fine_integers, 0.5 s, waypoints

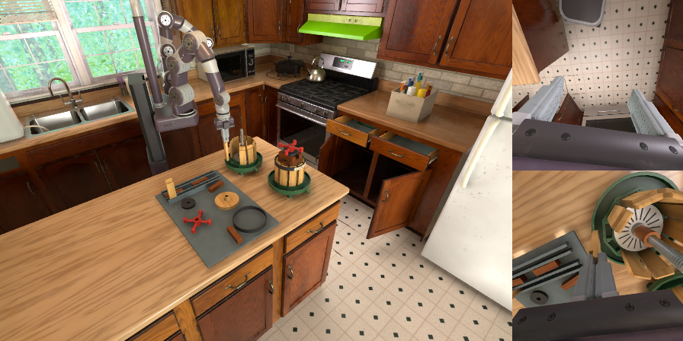R 222 -396 1107, -1 -1 -100, 100 2 -1, 5. L 320 187 1272, 0 -1 -100, 1 100 -1, 94. Base. Camera -99 -1649 1777, 30 77 -57, 92 -38 -3
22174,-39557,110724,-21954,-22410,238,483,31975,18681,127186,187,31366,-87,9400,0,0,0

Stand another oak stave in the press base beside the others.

25333,-39016,109857,-22849,-21490,-15,0,31997,18679,127182,-29,31357,-106,9400,-28,88,3
